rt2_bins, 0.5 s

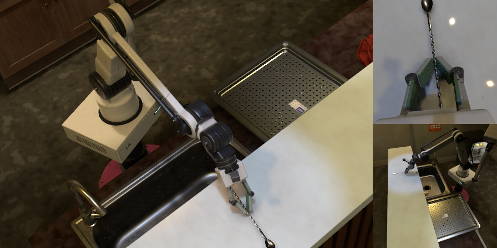R 806 -288 498, 53 -32 -79, -52 -86 0, 6. Camera 1257 -974 1941, -43 47 -77, 84 53 -14

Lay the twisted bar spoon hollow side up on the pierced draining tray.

0 125 137 170 128 128 128 255
